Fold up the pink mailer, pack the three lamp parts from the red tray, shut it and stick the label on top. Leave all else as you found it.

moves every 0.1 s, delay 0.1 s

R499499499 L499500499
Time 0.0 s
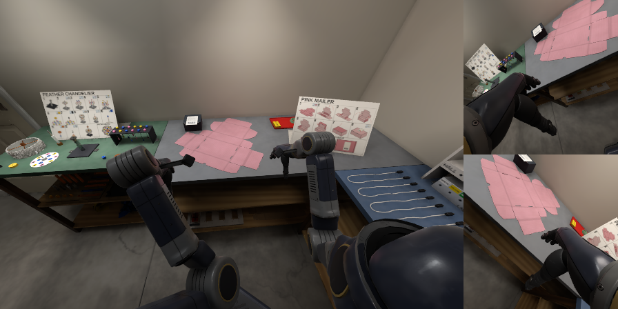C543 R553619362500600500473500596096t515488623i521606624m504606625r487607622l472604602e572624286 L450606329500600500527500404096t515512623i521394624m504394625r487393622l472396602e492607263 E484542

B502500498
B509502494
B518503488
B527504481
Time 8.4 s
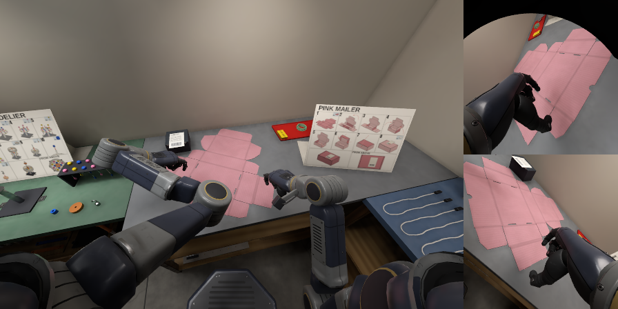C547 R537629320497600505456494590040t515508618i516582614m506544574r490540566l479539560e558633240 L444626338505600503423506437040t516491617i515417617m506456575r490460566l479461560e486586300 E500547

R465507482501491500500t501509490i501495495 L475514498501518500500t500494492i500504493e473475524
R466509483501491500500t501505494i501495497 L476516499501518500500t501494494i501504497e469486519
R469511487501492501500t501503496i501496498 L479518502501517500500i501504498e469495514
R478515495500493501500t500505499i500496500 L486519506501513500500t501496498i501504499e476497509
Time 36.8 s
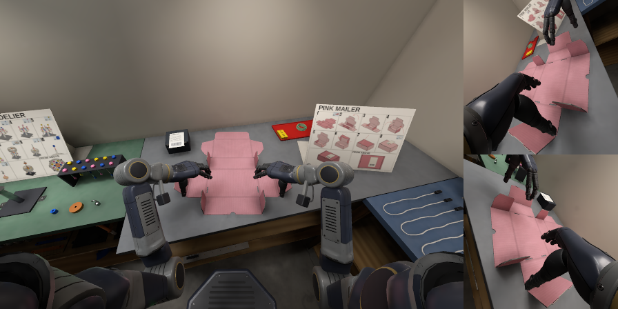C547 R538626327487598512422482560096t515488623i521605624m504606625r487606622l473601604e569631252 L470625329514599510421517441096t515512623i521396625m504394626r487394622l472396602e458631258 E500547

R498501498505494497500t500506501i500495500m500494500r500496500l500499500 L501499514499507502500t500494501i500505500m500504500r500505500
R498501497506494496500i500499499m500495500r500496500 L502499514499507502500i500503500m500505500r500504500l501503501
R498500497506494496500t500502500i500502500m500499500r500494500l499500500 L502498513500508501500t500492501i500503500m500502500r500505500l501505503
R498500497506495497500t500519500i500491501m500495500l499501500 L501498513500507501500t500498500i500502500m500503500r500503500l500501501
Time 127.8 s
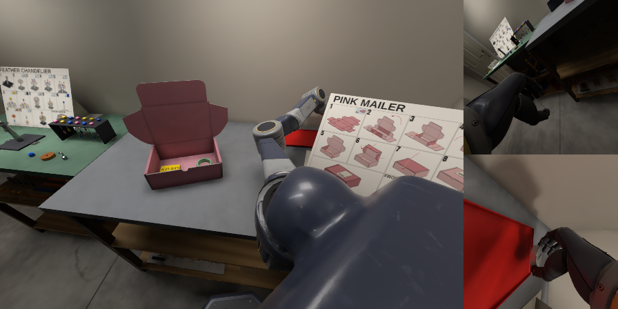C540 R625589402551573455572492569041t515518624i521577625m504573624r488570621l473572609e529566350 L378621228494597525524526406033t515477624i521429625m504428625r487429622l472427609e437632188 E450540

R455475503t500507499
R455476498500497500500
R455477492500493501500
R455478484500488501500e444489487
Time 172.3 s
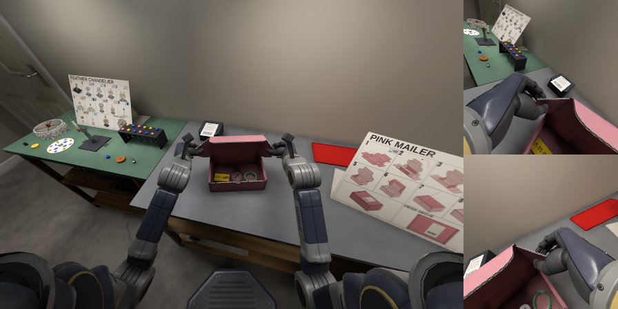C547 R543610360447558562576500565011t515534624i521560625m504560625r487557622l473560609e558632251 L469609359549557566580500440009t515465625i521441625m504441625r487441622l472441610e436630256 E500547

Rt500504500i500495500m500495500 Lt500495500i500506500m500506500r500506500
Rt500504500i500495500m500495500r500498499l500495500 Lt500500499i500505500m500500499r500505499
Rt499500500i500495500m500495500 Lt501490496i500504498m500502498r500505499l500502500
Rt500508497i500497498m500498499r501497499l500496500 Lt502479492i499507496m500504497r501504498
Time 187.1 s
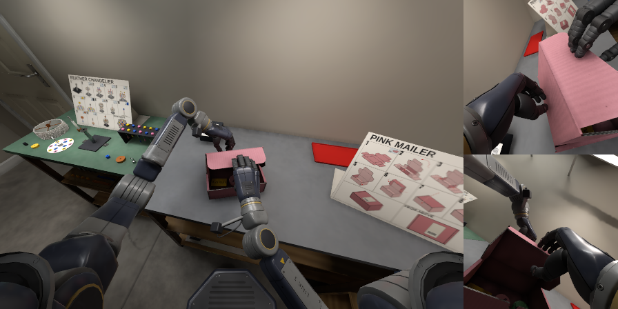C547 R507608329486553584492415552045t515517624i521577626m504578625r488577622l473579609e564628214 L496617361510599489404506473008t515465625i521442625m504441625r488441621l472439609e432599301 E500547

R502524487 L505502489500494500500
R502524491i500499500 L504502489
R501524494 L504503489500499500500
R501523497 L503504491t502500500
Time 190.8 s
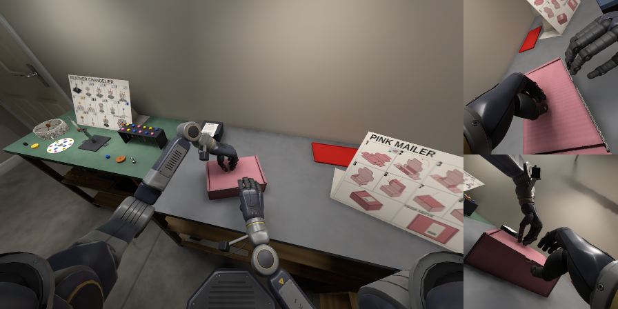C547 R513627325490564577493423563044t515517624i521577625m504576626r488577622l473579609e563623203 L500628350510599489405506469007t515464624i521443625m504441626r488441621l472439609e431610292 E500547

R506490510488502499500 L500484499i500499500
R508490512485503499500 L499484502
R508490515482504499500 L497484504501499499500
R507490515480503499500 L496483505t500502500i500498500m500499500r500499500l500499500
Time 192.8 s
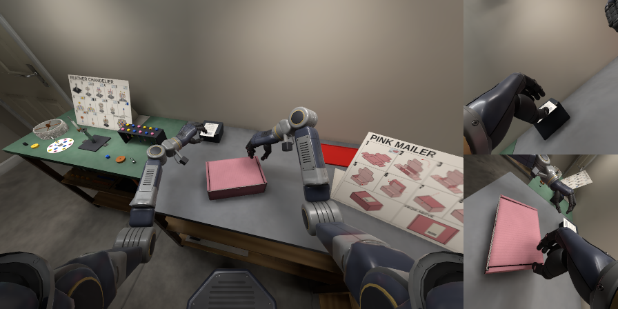C547 R531619359499600501404499528027t515526624i521568625m504570625r488567622l473570609e568612291 L467621396546562564464578450025t515473624i521433625m504433626r488432622l472431609e434622276 E500547

Rt500498501i500501501 L497499502
Rt500502500i500499500m500499500
Rt500498501m500499500
Ri500499500
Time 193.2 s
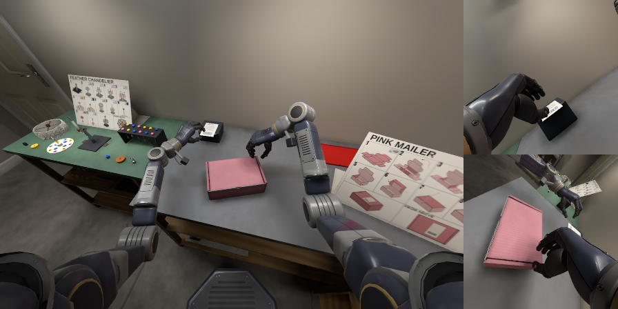C547 R531620360500600500402500519023t515528624i521566625m504567625r488567622l473569609e569608294 L465621398545559567467581451025t515473624i521433625m504433626r488432622l472431609e436623277 E500547

Rt500499500
R500500500
hold
hold
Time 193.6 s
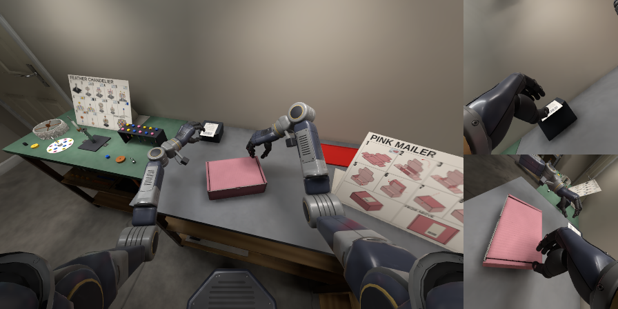C548 R531620360500600500402500520024t515527624i521566626m504567625r488567622l473569609e569608294 L465621398545559567467581451025t515473624i521433625m504433626r488432622l472431609e436622276 E500547

L504512507503500498500
R501500499 L507526515506500496500
L508527516506500496500
L506521515505500497500
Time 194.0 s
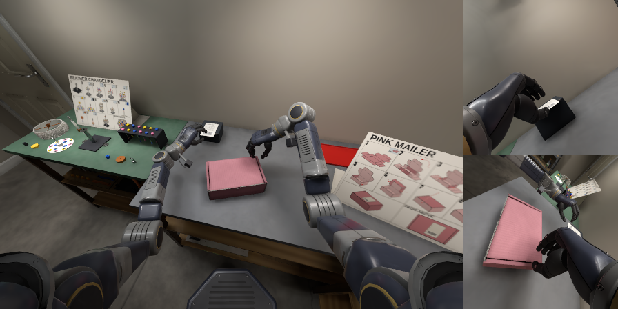C548 R531620360500600500402500520024t515527624i521566626m504567625r488567622l473569609e569608294 L467630403548552571471585456025t515473624i521433625m504433626r488432622l472431609e441620282 E500547

L505512515
L505506516
L504502515
L503500513
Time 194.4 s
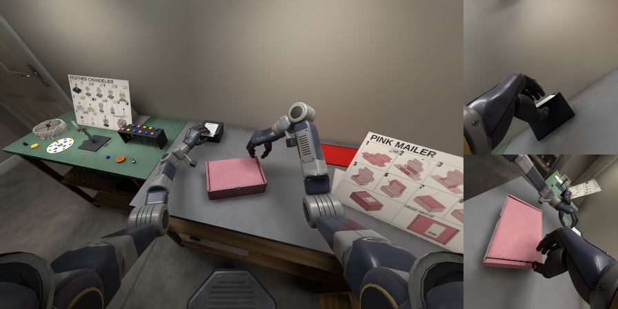C548 R531620360500600500402500520024t515527624i521566626m504567625r488567622l473569609e569608294 L469634411548550572472587459025t515473624i521433625m504433626r488432622l472431609e443612292 E500547

L502499507
L501499501
hold
Lt500496500i500504500m500505500r500504500l501504500
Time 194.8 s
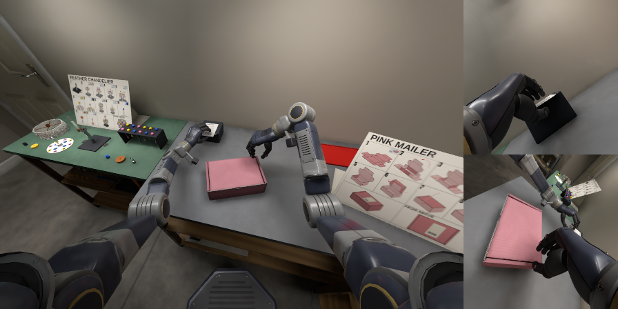C548 R531620360500600500402500520024t515527624i521566626m504567625r488567622l473569609e569608294 L470634413548550572472587458025t515473624i521433625m504433626r488432622l472431609e443609295 E500547

Lt500495500i500505500m500506500r500505500l501505500
Li500505500m500506500r500505500l500505500
Lt500496500i500505500m500506500r500505500l500505500
Lt500496500i500505500m500506500r500505500l500505500
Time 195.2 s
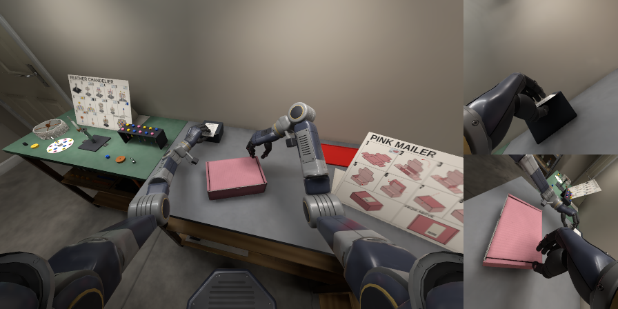C548 R531620360500600500402500520024t515527624i521566626m504567625r488567622l473569609e569608294 L470634413548550572472587458014t515468624i521438625m504440626r488438622l472436609e443609295 E500547

Lt500496500i500505500m500506500r500505500l500505500
Lt500496500i500506500m500506500r500505500l500505500
Lt500496500i500506500m500506500r500505500l500505500
Lt500496500i500506500m500501499r500505500l500505500
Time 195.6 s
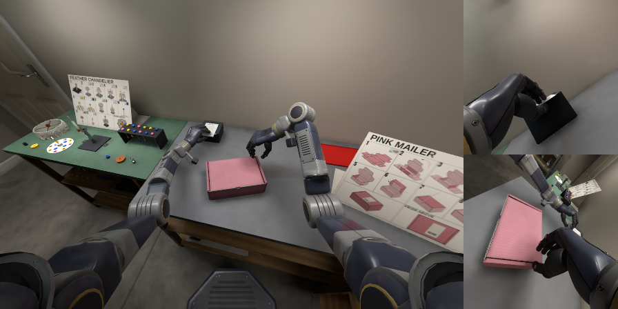C548 R531620360500600500402500520024t515527624i521566626m504567625r488567622l473569609e569608294 L470634413548550572472587459004t515464624i521445626m504446627r488444622l472443609e443609295 E500547

Lt500495500r500505500l500504500
Lt500497499i500503499m500504498r500507500l500506500
Lt501491497i499506497m500507498r500506500
Lt502485494i499510496m501508498r500503499
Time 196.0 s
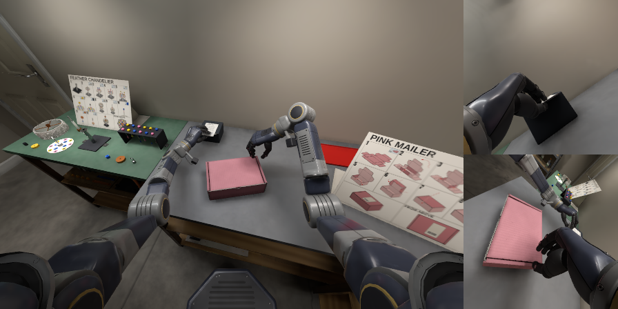C547 R531620360500600500402500520024t515527624i521566626m504567625r488567622l473569609e569608294 L470633413548550572472587459000t515462624i521447626m503447626r487450623l472449609e443609295 E500547

Lt502484493i499511495r501504498l501502500
Lt502485494m501507497r501504498
Li499511496
Lt501486495
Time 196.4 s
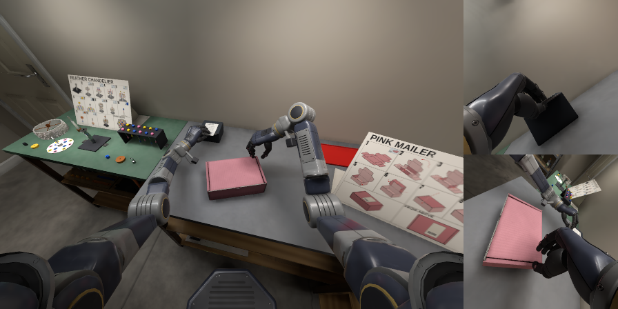C548 R531620360500600500402500520024t515527624i521566626m504567625r488567622l473569609e569608294 L470633414548550572472587459000t515460623i521447625m504448626r487450622l473451609e443609295 E500547

hold
hold
L499499496
L499494493
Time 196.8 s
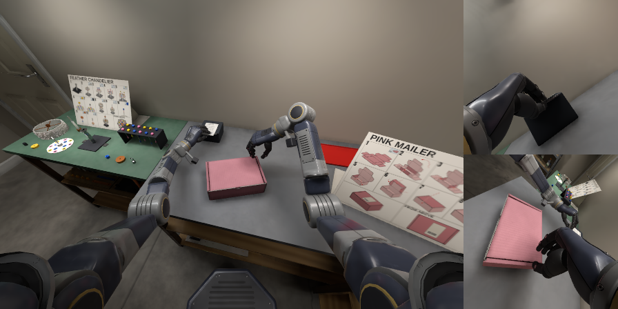C548 R531620360500600500402500520024t515527624i521566626m504567625r488567622l473569609e569608294 L470633414548550572472587459000t515460624i520447626m504448626r487451622l473451609e443609295 E500547

L498487490
L497481487e493515483
L497475486e491513483
L497471485m500504498
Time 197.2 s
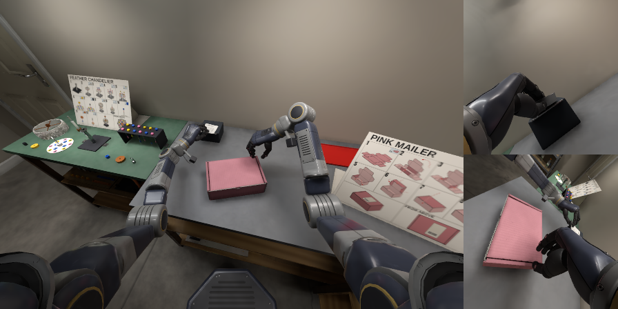C547 R531620360500600500402500520024t515527624i521566626m504567625r488567622l473569609e569608294 L469625409548550572472586458000t515459624i520448626m504449626r488454621l473451609e441616287 E500547

L497466482
L498462478
L504466474500498499500
L512475470500496498500
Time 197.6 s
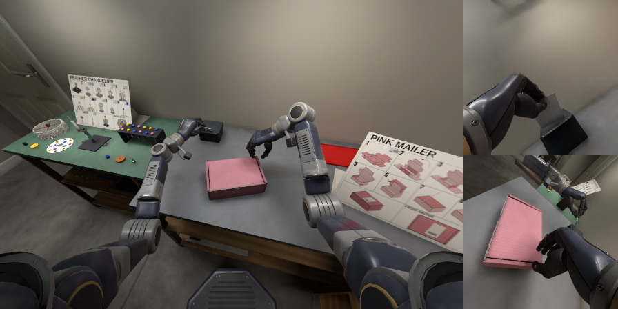C548 R531620360500600500402500520024t515527624i521566626m504567625r488567622l473569609e569608294 L469611400547550573473586458000t515459623i520448626m504449626r488454621l473451609e437622278 E500547

L521485465500493497500
L528491461500491496500
L532495459499491496500
R500499499 L531496461499491496500
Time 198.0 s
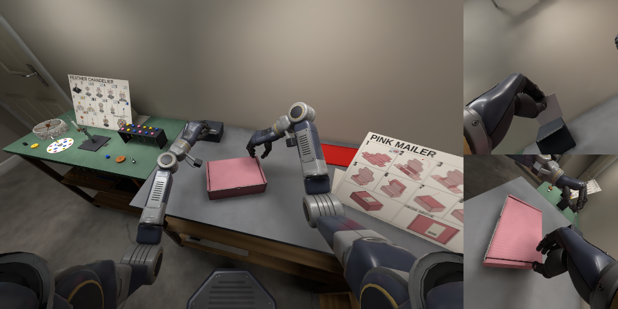C547 R531620360500600500402500520024t515527624i521566626m504567625r488567622l473569609e569608294 L479607384540549577483587454000t515459623i520448626m504449626r488454621l473451609e442630261 E500547

L525496469500493497500
L518497476500495498500
L515499480500495498500
L515499481500495498500
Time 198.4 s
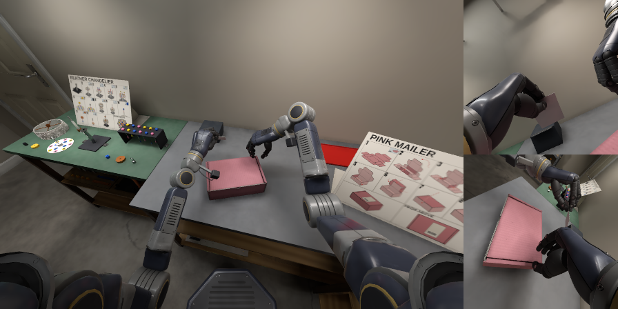C547 R531620360500600500402500520024t515527624i521566626m504567625r488567622l473569609e569608295 L488606372534548581491587452000t515459623i520448626m504449626r488454621l473451609e449633249 E500547

L514499483500496498500
L512499485499497498500
L511499486499497499500
L511500486500497499500
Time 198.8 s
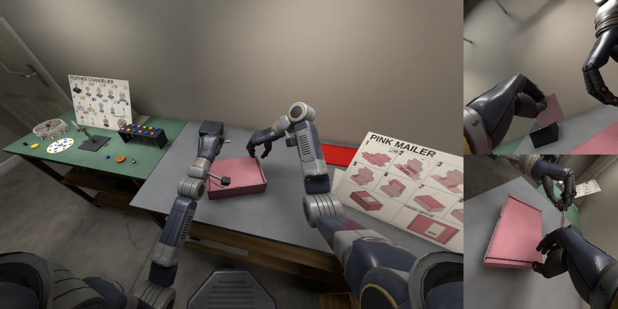C547 R531620360500600500402500520024t515527624i521566626m504567625r488567622l473569609e568608295 L493605367531547582495587451000t515459623i520448626m504449626r488454621l473451609e452633244 E500547

L511500485500497499500
L512499484499497499500
L514499482499496499500
L515499481500495498500
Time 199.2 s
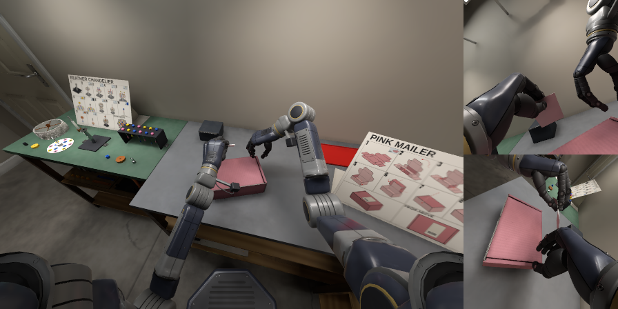C547 R531620360500600500402500520024t515527624i521566626m504567625r488567622l473569609e568608295 L498605360528548583499587450000t515459623i520448626m504449626r488454621l473451609e453633239 E500547

L515498480500495498500
L514500480500495498500
L514511480500496498500
L513520481500496499500
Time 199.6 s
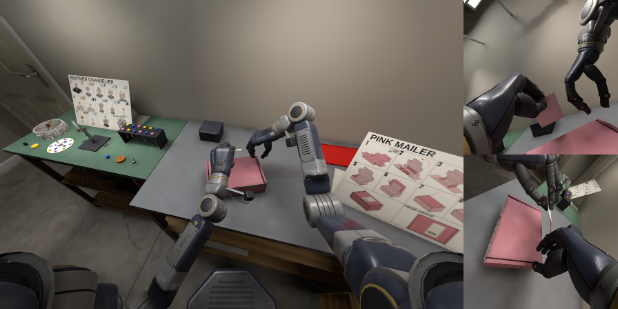C547 R531620360500600500402500520024t515527624i521566626m504567625r488567622l473569609e568608295 L505607351523547585506587451000t515459623i520448626m504449626r488454621l473451609e448633237 E500547

L507514489500498499500t500487495i500511495
L502504496
hold
L499500499500500500500
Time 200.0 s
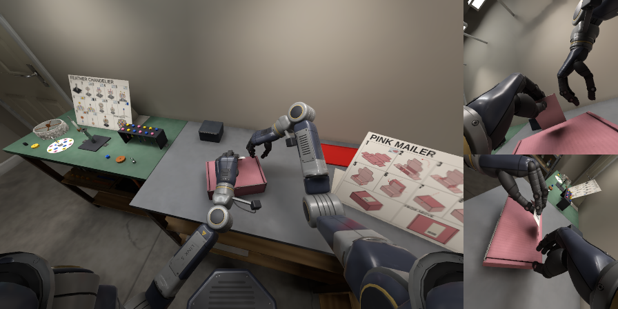C547 R531620361500600500402500520024t515527624i521566626m504567625r488567622l473569609e568608295 L507611348521547586507587451000t515459624i521449625m504449626r488454621l473451609e446633236 E500547

hold
hold
L500499499
hold
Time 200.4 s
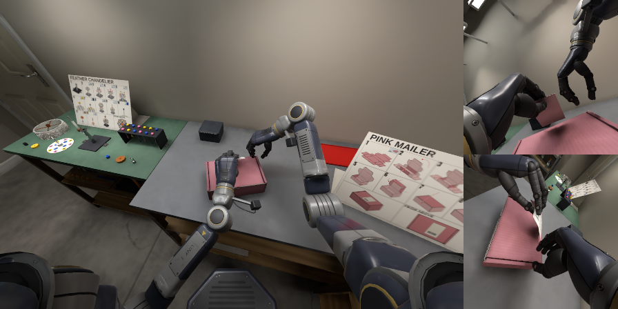C547 R531620361500600500402500520024t515527624i521566626m504567625r488567622l473569609e568608295 L507611348521547586507587451000t515459624i521449625m504449626r488454621l473451609e446633236 E500547

L500502498
L500508497
L500513495
L501514491
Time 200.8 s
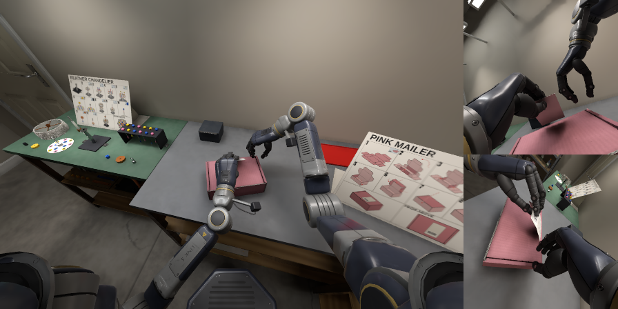C547 R531620361500600500402500520024t515527624i521566626m504567625r488567622l473569609e568608295 L507613347521547586508587451000t515459624i521449625m504449626r488454621l473451609e445633236 E500547

L502513489
L501512489
R492499499 L501513489
R478500498 L501512490
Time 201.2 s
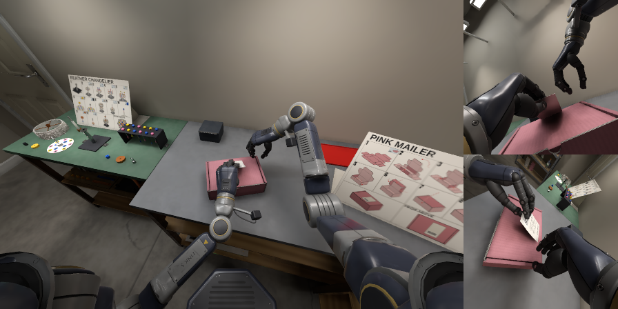C547 R531620361500600500402500520024t515527624i521566626m504567625r488567622l473569609e568608295 L508619343521547586508587451000t515459624i521449625m504449626r488454621l473451609e440633235 E500547

R468500498 L500510492
R465499498 L500507494
R467504497 L500505496e497499503
R469512495 Le498500503
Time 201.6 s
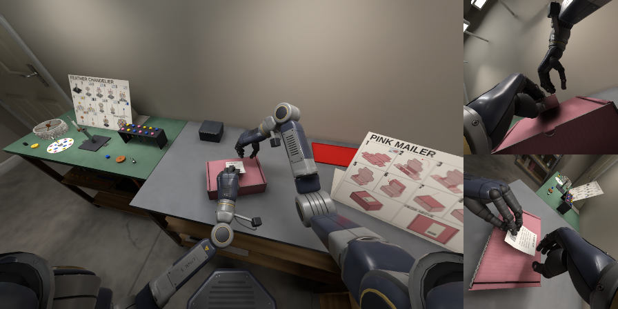C547 R517620360500600500402500520024t515527624i521566626m504567625r488567622l473569609e564608296 L508623340521547586508587451000t515459624i521449625m504449626r488454621l473451609e437632235 E500547

R475517495
R486518497500500500500 L500499500
R494517498
R498515498 Lt501487495
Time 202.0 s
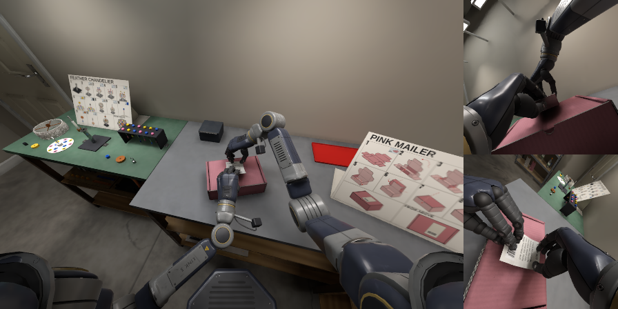C547 R508628359500600500402500520024t515527624i521566626m504567625r488567622l473569609e559610294 L508624340521547586508587451000t515459624i521449625m504449626r488454621l473451609e437632236 E500547

R500510499
R501505499
hold
hold
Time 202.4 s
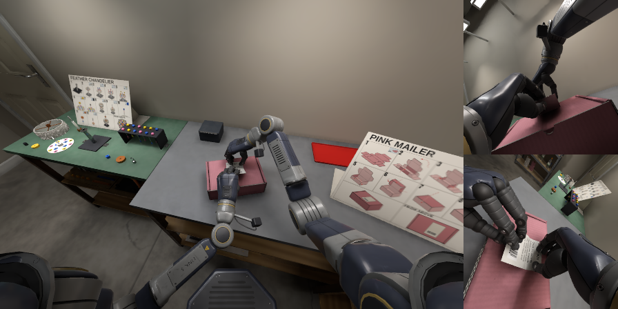C547 R508630359500600500402500520024t515527624i521566625m504567625r488567622l473569609e559612293 L508624341521547586508587451000t515459624i521449625m504449626r488454621l473451609e437632236 E500547

Lt501493498i499505498m500502499
Lt500501500i500501500m500501500
Lt500502500i500498500m500498500r500498500l500498500
Lt500503500i500497500m500497500r500497500l500497500
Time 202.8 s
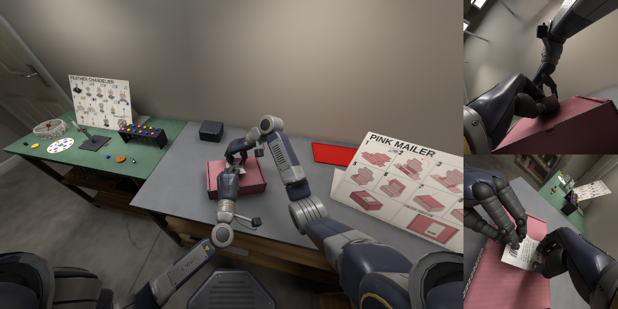C547 R508630359500600500402500520024t515527624i521566625m504567625r488567622l473569609e559612293 L508624341521547586508587451000t515461624i521448625m503448626r488454621l473451609e437632236 E500547

Lt500503500i500495500m500495500r500495500l500496500
Rt499501501i500501500 Lt500508500i500491500m500489500r500487501l499487501
Lt501517500i500485500m500485499r500484501l499483501
Lt501518499l500486500
